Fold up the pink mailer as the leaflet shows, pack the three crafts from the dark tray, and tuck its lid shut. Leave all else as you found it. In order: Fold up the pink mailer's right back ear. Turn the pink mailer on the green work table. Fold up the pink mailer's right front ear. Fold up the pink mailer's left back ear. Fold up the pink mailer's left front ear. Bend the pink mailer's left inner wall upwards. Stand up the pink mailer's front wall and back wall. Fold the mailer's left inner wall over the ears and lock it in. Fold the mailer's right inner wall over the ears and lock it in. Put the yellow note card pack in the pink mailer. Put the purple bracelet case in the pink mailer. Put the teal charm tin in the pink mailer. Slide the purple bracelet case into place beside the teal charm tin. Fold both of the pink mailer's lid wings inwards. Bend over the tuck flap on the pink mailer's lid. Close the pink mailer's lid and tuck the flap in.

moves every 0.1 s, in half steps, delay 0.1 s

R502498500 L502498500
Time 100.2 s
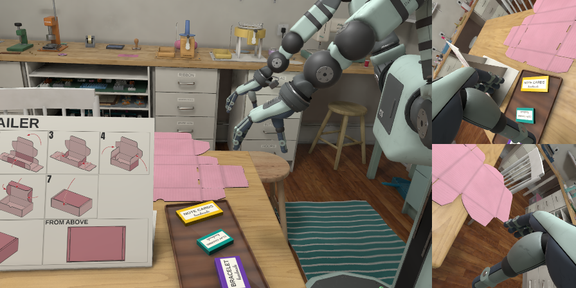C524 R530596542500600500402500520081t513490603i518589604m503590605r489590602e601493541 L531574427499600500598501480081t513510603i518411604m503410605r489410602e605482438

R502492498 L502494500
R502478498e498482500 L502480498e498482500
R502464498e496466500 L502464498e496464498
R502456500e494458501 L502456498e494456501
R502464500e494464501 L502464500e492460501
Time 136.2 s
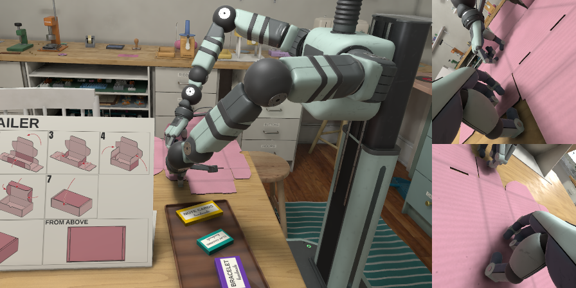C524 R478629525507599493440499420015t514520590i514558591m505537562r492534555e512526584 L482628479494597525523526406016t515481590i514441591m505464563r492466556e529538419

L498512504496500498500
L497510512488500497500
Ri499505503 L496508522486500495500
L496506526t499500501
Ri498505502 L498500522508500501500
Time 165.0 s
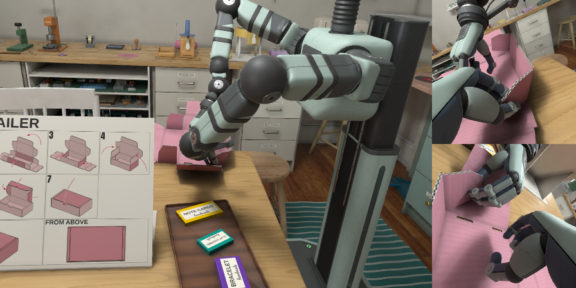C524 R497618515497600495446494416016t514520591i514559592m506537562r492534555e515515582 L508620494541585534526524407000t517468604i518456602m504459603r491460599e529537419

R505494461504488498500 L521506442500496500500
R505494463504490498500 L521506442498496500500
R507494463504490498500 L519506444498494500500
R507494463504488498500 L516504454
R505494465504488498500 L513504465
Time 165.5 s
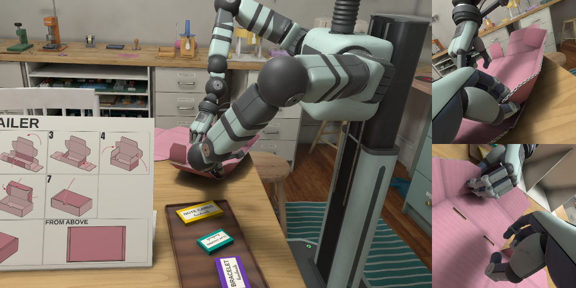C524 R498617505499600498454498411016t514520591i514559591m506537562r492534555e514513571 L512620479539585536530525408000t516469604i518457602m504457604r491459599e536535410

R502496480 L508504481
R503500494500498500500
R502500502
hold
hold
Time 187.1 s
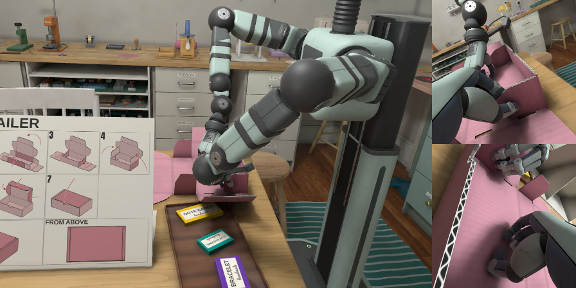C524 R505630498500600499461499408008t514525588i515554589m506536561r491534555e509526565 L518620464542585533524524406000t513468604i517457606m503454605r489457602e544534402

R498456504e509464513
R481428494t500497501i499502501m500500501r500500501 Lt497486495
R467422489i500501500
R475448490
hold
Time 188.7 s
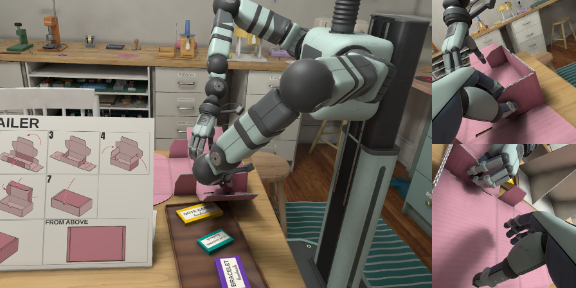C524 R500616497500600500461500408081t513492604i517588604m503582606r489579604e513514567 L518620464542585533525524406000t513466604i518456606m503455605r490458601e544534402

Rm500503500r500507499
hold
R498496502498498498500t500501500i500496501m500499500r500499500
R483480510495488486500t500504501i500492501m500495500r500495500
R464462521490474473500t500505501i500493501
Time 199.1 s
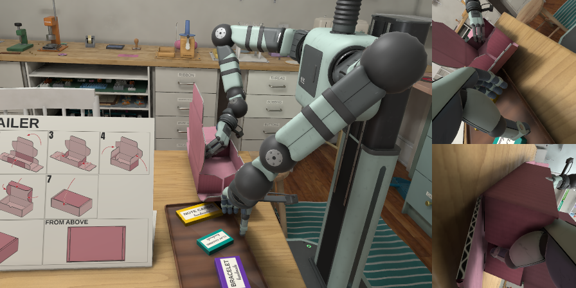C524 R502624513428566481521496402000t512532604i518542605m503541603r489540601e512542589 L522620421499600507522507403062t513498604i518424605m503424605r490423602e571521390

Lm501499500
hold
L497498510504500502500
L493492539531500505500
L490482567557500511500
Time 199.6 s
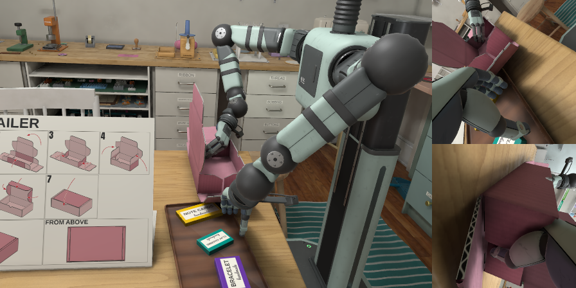C524 R502624513427566481521496402000t512532604i518542605m503541603r489540601e512542589 L521620422498600508522508403061t513498604i518424605m504424605r490423602e571521389

L489476575567500514500
L488470569564500515500
L490466565547500510500
L490466565529500506500
L488468573514500503500m499499500
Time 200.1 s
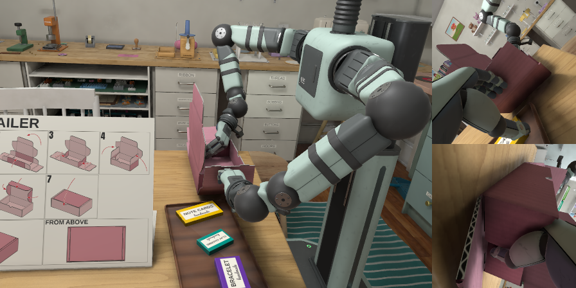C524 R502624513427566481521496402000t512532604i518542605m503541603r489540601e512542590 L518613440488582555518557420061t513498604i518424605m504424605r490423602e575538385

L487478581
L485490586496500500500m499493500e461494511
L487504585492502499500i500494499m499490500e453500514
L489520575490502497500i500499499m500490500e443502519
L491526561490502497500m500490500
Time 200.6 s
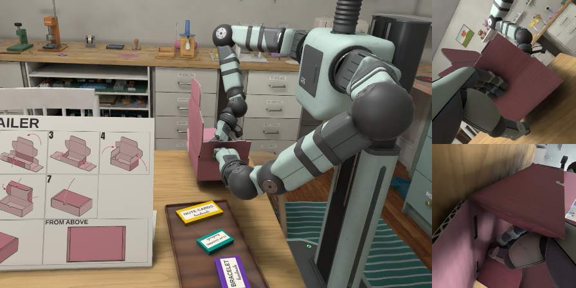C524 R501624514426565481521495402000t514529605i517542605m504538602r490536599e513542591 L515608458486579560518562423059t513498604i518424605m503428605r490423602e569539387

R507530493 L494520545490502497500i500495501
Li500492501m501487500
Li501488501m501484500
Li501484500m501481500r499494500
Li501482499m500479499
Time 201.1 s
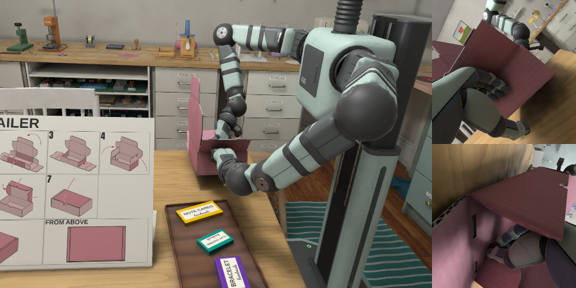C524 R501623514426564479522494403000t516528605i517540605m504537601r490536599e513542592 L514611463486580559519560423051t513498604i517435605m503433605r490427602e564540389

Li501479498m500477499r499493500
Li501477498m500476499r500492500
Li501476497m500475498r500492500
Li501474496m500473498r500491500
Li501472496m500472498
Li501471495m500472497r500491500
L499504530i501470494m500471497
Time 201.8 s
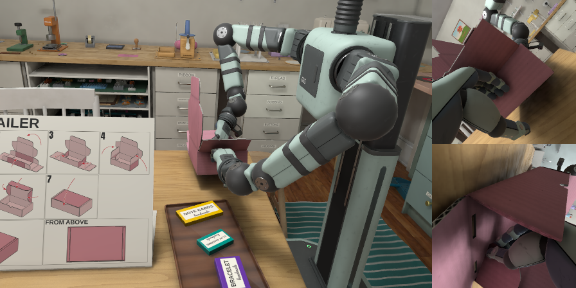C524 R501623514426565479522494403000t516528605i517540605m504537601r490536599e513542592 L514611463486580558519559422054t513498604i517432605m504430604r490425602e564539389

Li501470493m500472497
Li501469493m500472497r499493500
Li501470492
Li501470492
Lr499497500
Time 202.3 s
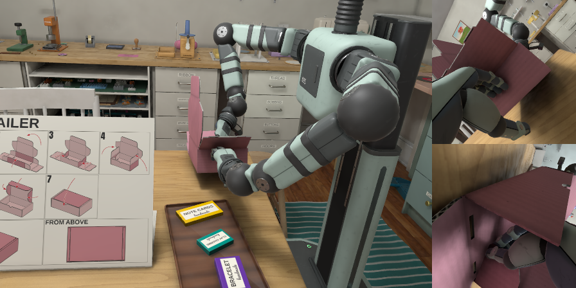C524 R501623514427565480522495403000t517527605i517538604m504536601r490536599e513541591 L514611462486580559519560422060t513498604i518427605m504423604r490420602e564539389

Li501471492m499476498
Lm499477498r500498499
L497508532m499478499r500499499
L500508522m499479499r500501499
L503510508r500503500
L505510493m499481498r501504501
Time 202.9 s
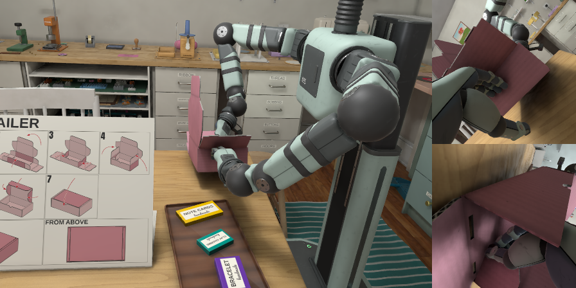C524 R501623514427565480522495403000t518527605i517538604m504536601r490536599e513541591 L514611462487580559519560423063t513498604i517424605m503420605r489419601e565539388

L507508485m500484498
L508506475492502499500i502484493m500489498
L507506467i501492496m500495500r500501500
L507508463492500499500i501498499m500501500
L508506459492500499500i500503501m500505500
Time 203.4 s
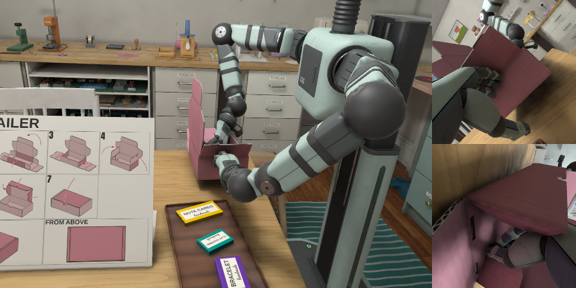C524 R501624514428566481521495402000t517528605i517539605m504536601r490536599e512541590 L516613456488582556518558420080t513498604i519404600m503407605r490423602e568539387

L508508457488500499500i499507502m501507500
L510510455486502497500i499510503m501507500
L508510455482500496500i499513503m500506500
L508510453482500496500i499512503m500506500
L510512451473500494500i500508502m500506501e514476499
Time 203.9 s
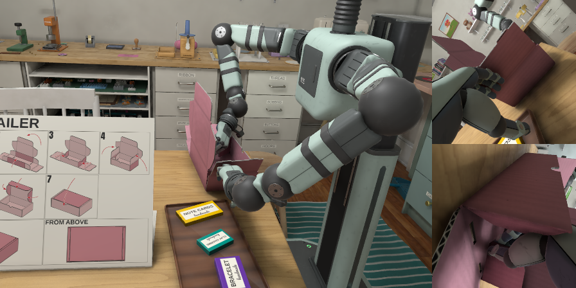C524 R502625513429568482521497402000t517531604i518541605m504539602r490536599e512541589 L518615444490587548519549415069t513498604i518415603m504417605r490423602e573535386

L509514447465500493500i500504501m500504500
L507508463471502494500i500502500
L503502486
hold
hold
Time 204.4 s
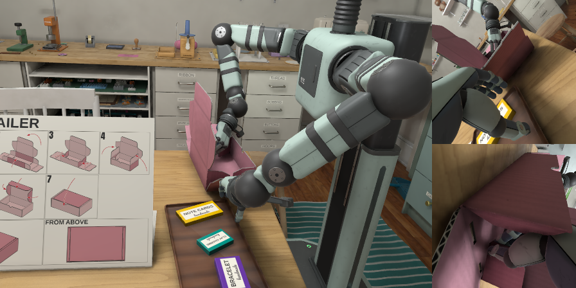C524 R502625513429568482521496402000t517531604i518542605m504539602r490536599e512541589 L520618433494596529520530407062t513498604i518424605m504423605r490423602e574529386

L529498515508490501500
R498516502 L553496533518480504500e579532481
R500508504 L539484557531486509500e565542484
R502498504 L506468572541494512500e523544492
R503496510 L493472555535498509500
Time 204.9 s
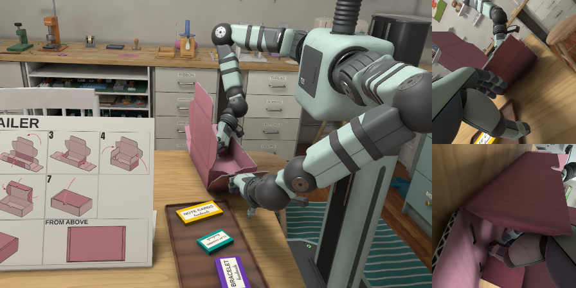C524 R503625513428568482521497402000t517531604i518542605m504539603r490537600e512541589 L527617439487591540527542413062t513498604i518424605m504423605r490423602e585535384

R506500518 L496486524516500505500
R508502519m501494497r501496498 L498488518508500503500
L495480531512500505500
L494478541512500503500
L492482543
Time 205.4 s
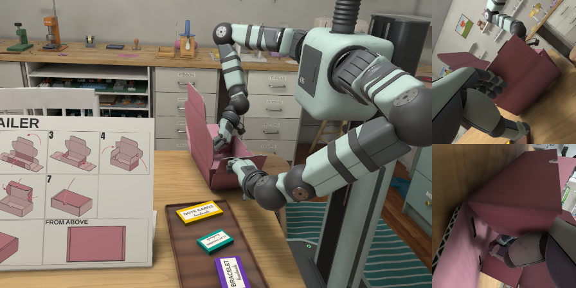C524 R504623517428566481522496402000t516532604i518541605m505541604r489539601e514541593 L524611450482580557525559423062t513498604i518424605m504424605r490423602e584539384

R500514500 L493488533
R500528502 L498494518500500502500
R498532502t502531483m499493495r502495498
Rt501532483m499495497r501497499
hold
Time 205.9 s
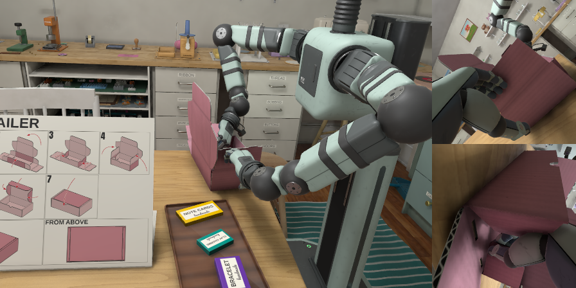C524 R504624516428567481521496402000t516532604i518541605m506540603r490538601e513542592 L523608456481578559524562425062t513498604i518424605m504424605r490423602e580538384

hold
hold
hold
R499522508495490512500 L499500506m499499499
R499524508493482515500e492526481 L499498508
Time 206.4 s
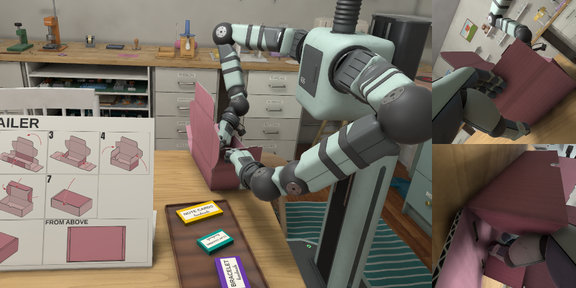C524 R504625516429568482522497402000t516532604i518542605m505540603r490538601e513541591 L523608456481578559524562425062t513498604i518424605m504424605r490423602e580538384

R499524510493478517500e479516448 L499498510m499499500
R499524508493478517500e479518440 L497498510
R497524506493484515500e487530465
hold
hold
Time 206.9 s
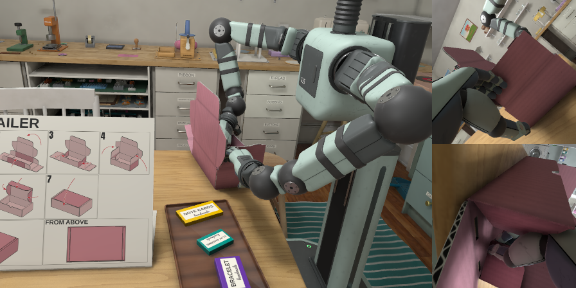C524 R504625516429565472534497406000t517532604i518543606m505540603r490536600e509536580 L522608457481579559524562425062t513498604i518424605m503423605r490423602e578538384

Lm501500500
hold
R494522505 L496500502500502500500
R492518503491498513500 L488500499500504500500
R488516501491502513500 L478500496500506500500
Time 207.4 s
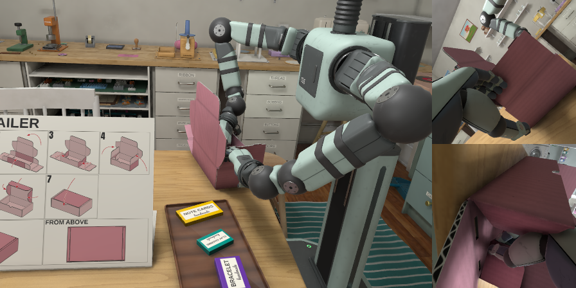C524 R504625516429565473534497406000t518532604i518543606m505540603r490536600e509536580 L522608458482578559523562425062t513498604i518424605m504424605r490423602e578538385

R484518501493506511500 L467500495500510498500
R480518498493506511500 L461500493500512498500
R480518496493508509500 L459500494500512500500
R480518496495508508500 L459500494500512500500
R482518496495508508500 L459500494500512500500m500500501
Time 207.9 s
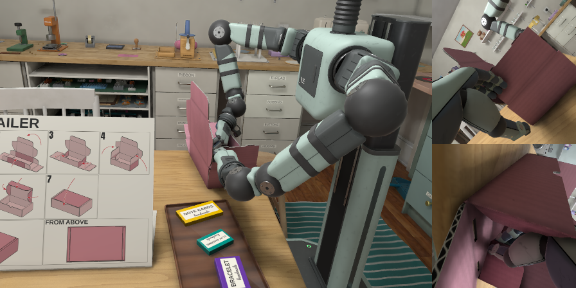C524 R501625516426564479525496403000t518532604i518544606m505540603r490537600e509537580 L513608456488578561516562423062t513498604i518424605m504424605r490423602e567538388

R484516495495508508500 L465500495498510500500
R488518497495506508500 L474500498498506500500
R490516497 L482500500500504500500
R492516499497500508500 Lr499499500
hold
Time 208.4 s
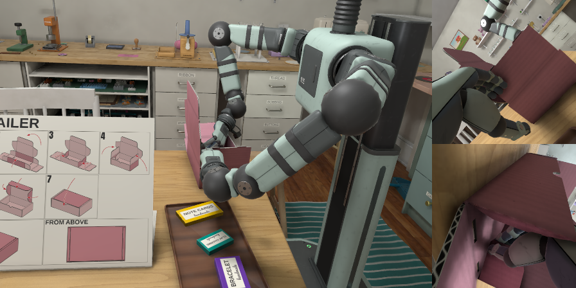C524 R499625516424563483519496402000t518532604i518544606m505540603r490536600e509539579 L506608454492579561510562422061t513498604i518424605m504424606r490423602e559539391

Lm499499499
hold
hold
hold
L498500500m500498500r499500499
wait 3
R496520498 L521498506500494500500r500500501
R496522498 L541498512500486500500
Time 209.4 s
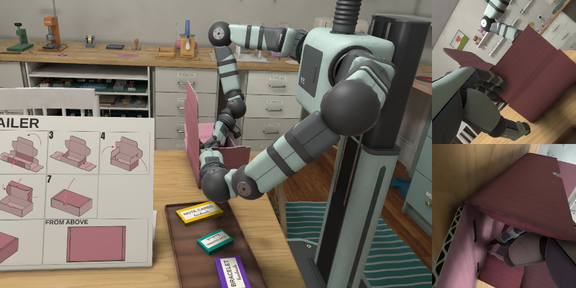C524 R499625516424563483518496402000t518532604i518544606m505540603r490536600e509539579 L506608454492579561511562422062t513498604i518424605m503423605r489423601e559540391

R496522500 L552498518500482500500r500501501
L548498522500484498500m501500500
L529498534
L506498546500498500500
L491500557498500500500
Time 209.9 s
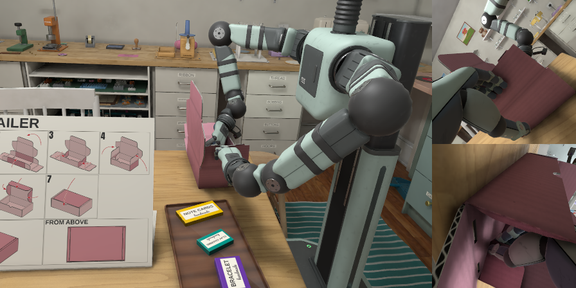C524 R499625516425564484518496402000t518532604i518544606m505540603r490536600e509539579 L516608460485578560520562424062t513498604i518424605m504423605r489424603e568537387

L487504563496500498500
L487514563492500499500e452504522
L489526557492500499500i500498500m499499500e452512524
L493520535494500499500
L497508514
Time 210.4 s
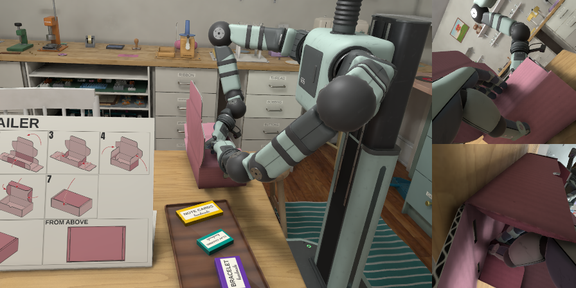C524 R499625516425564484518496402000t517532604i518544606m505540603r490536600e509539579 L513611475485581556520558421062t513498604i518423605m503423605r489424603e557538392

L500502502m500500501
hold
L498504502498500498500t500497500i500503500m500502500r500501500
R498522500 L488512505492502497500t500493500i500506500m500505500r500504500
R500522500 L481520510484502495500i500506500
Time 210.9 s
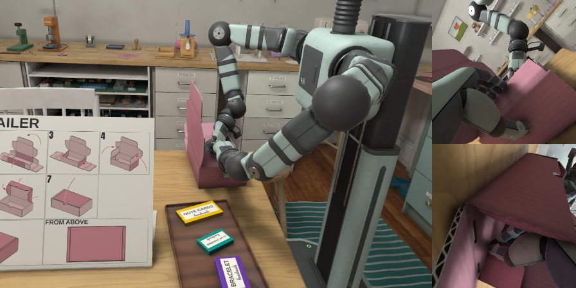C524 R499625516425564484518496402000t518532604i518544606m505540603r490536600e509539579 L513612475486582555521557421060t513497604i518424605m503423605r489424603e555538393

L485520509477502494500t500494500i500501500m500501500r500504500
L493516507473502494500t500492500i500503500m500501500r500504500
L498516504471500494500t500491500i500504500
L500518504471500494500t499491500i500505500m500502500r500501500
L500516504473500494500t499492500i500505500m500503500r500501500
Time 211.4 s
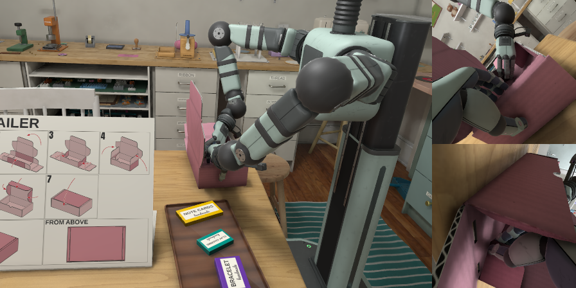C524 R499625516425564484518496402000t517532604i518544606m505540603r490536600e509539579 L511617475491593536522537410050t513491604i518429605m503426605r489430602e549533398

L500514504475500494500i500505500m500503500
L500514502479500494500t500494500m500503500
L500512502482500496500t501493500i500504500m500503500r500501500
L502510500482500496500i500504500
L502510498484500495500t501493499i500505500m500503500
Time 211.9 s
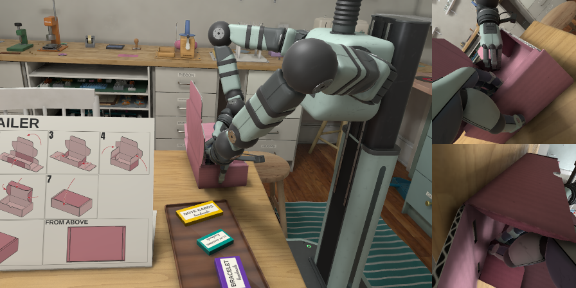C524 R499625516425564484518496402000t517532604i518544606m505540603r490536600e509539579 L511620475496598518524518405041t513486605i518433605m503430605r489431603e543526404

L502508498488500497500t501492499i500506500m500503500r500501500
L502506498490500499500t500491498i500506499m500504499r500502500
L502504498492500499500t500490498i499507499m500504499
L502502498494500499500t500490498i499507499m500504499r500502499
L502502496t501490498i500507499m500503500r500502499
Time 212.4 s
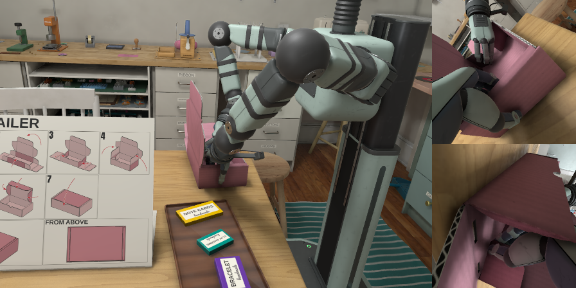C524 R499625516425564484518496402000t517532604i518544606m505540603r490536600e509539579 L511622473498600508524508403029t513479603i517439605m503436604r489433602e541523407

L502502496t501490498i500507499m500503500r500502500
L502502496t501489498i500508499m500503500r500502500
L502504498t501489498i500508499m500504500r500502500
L500504500t501489497i500508498m500504499r500502500
Lt502488496i500508498m500505499r500502500
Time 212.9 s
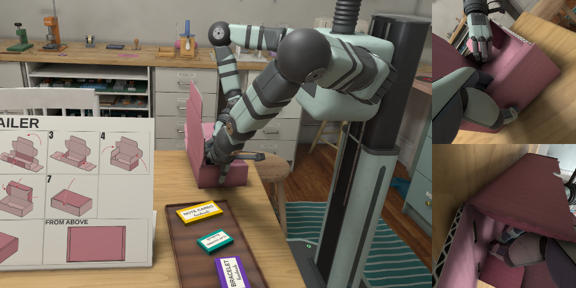C524 R499625516425564484518496402000t517532604i518544606m505540603r490536600e509539579 L511623472498600507524507403016t513472603i517446604m503441604r489436602e541523407

Lt502487496i500509498r500503500
Lt502486496m500503500
Lt502485495i499510497m500503500r500503500
Lt502483494i499511497m500503500r500503500
Lt502482493i499512496m500504499r500503500
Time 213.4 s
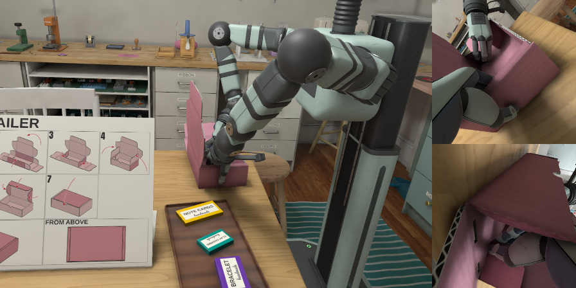C524 R499625516425564484518496402000t517532604i518544606m505540603r490536600e509539579 L511623471498600507524507403011t513470603i517447604m503446604r489440602e541523407

Lt502480492i500512495r500503500
Lt503479491i500513495m500504499r500503499
Lt503478491i500513495r500503499
Lt503478490m500504499r500503500
Lt503477490i499513495
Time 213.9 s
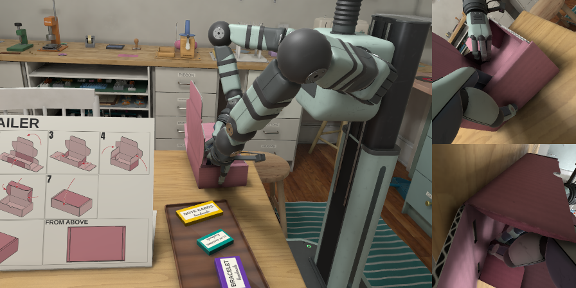C524 R499625516425564484518496402000t517532604i518544606m505540603r490536600e509539579 L512623471498600506525507403007t513468603i518450604m503448604r489444601e541523407

Lt503477489i499513494m501504498r500502500
Lt503476488i499514494r500503499
Lt504476488
L499500510502502500500r500502500
hold
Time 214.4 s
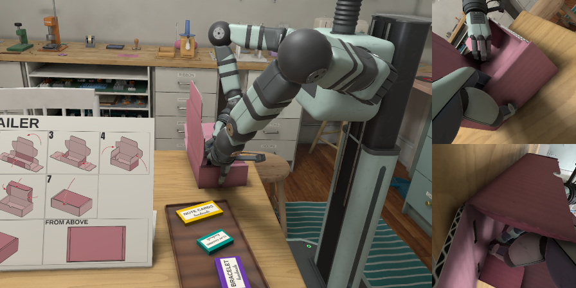C524 R499625516425564484518496402000t517532604i518544606m505540603r490536600e509539579 L512623471498600506525507403004t513467602i516451604m504450603r489448601e541523407

Lr500502500
L501500508499502514500e507508489
L505504506497504534500r500502500
L507504505496504549500
L507504505495502557500r501503499
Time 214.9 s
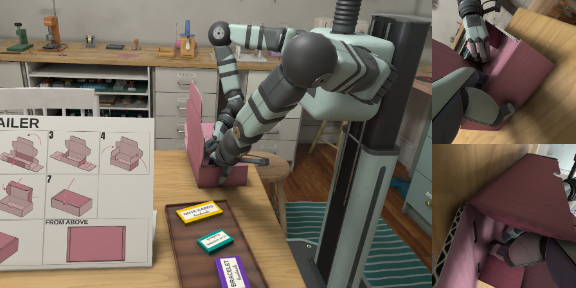C524 R499625516425564484518496402000t517532604i518544606m505540603r490536600e509539579 L512623471483598505521509403004t513467602i516451604m504450603r489449601e543524405

L507502505495502559500i501514494
L507502505493504559500
L505500506494502545500
L502500504
L498500504
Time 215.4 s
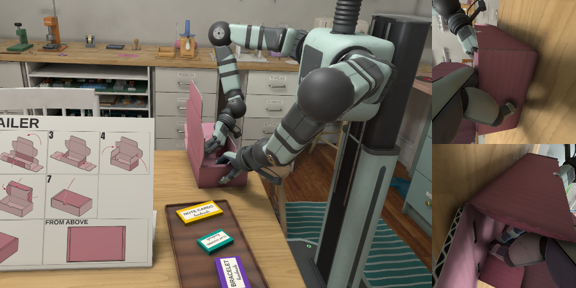C524 R499625516425564484518496402000t517532604i518544606m505540603r490536600e509539579 L512623471443582501515511402004t514467602i518451604m504450603r490450601e550536397

hold
hold
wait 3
L498510504t501480491i499510496
L498518504t500485493i499507497m499501499
L500524504t501486494i499506498m499499501r500501500
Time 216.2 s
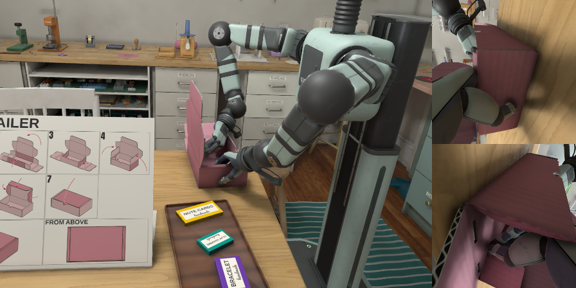C524 R499625516425564484518496402000t517532604i518544606m505540603r490536600e509539579 L512623471443582501515512402004t514468603i519452604m504450603r490450601e550537396

L498530502t501488495i499504498m500498501
L498534500t501489496i499503499r499500500
L500536500t502490497i499502500m500498501
L500536498t502490497i500501500
R498502500500500500500 L498502500500500500500i500500499
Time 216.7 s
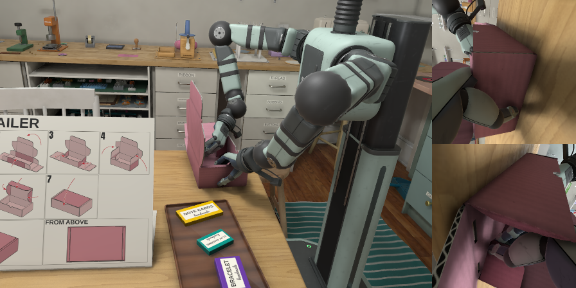C524 R499625516425564484518496402000t517532604i518544606m505540603r490536600e509539579 L512624472443582501516513402009t511472603i517453604m504448604r489450601e549538397

hold
Lt503488497i500503500m500501500
Li500503500
hold
L500504502i500502499
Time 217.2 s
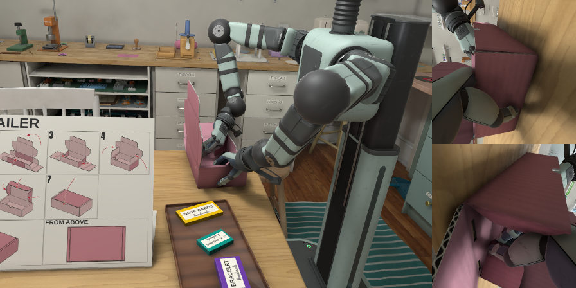C524 R498624517426565485517497401000t517533604i518543606m505540603r490537601e509536579 L512624472444583501517512402009t511472604i517453604m503448604r489450601e549537397

Rt500527486i497480490r501498499 Lt502486496
Rt500512496i499491497m500498499r500499500 L500508502500494502500t503478491i500506497m500503498r501501500
Rt500499500i500501500m500501500r500501500 L500512504500484502500t504474488i499509496m500504498
R500502498 L502512504500486502500
R498494504t500501499i500501500m500501500 Lt504475488i499510496m500503499r500502499
R499462514t500501499m500502500r500502500 Lt505476489r500503499
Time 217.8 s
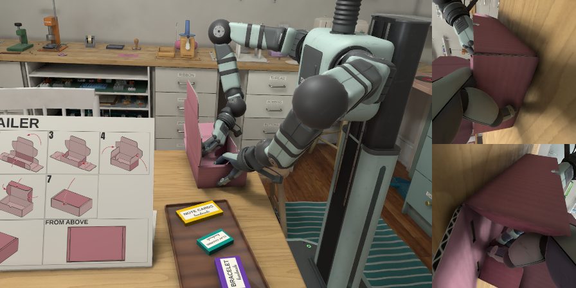C524 R499624516425565485518497402001t517529605i518544606m505541603r490538601e509537579 L512624472444583496525512404005t510469603i517453603m503451603r490450602e549540397

R502422522498500500500t500500499i500506501m500503500r500503500
R504410544499498488500t498497499i500510499m500507500r500506500
R506420568498496474500t496493500m500511502r498517502 Li500512495
R500444588499496464500t496490500i500512499m499513502r499518499
R491462599500496460500t496488499i500513499m499514501r500520499
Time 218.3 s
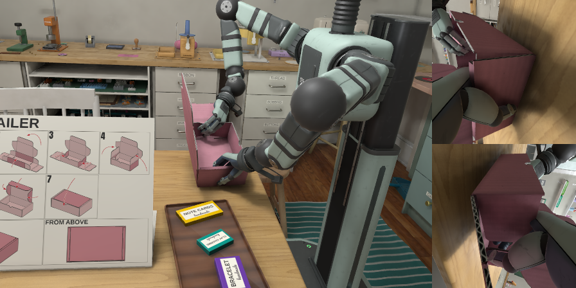C524 R499608526431571483519495402014t515523604i518550606m505548604r489549603e517514587 L512624472444583497525513404004t511468603i516451604m503451603r490451601e549541397

R483478606500496458500t498489500i499513500m499513500r502512499
R479492606500496460500t499491500i499512500m499512500r501510500
R477506606502496460500t500491500i500511500m499511500r501508500
R477520602502496460500t501490500i500511500m499511500r500509500
R478542592500496460500i500507500m500508500
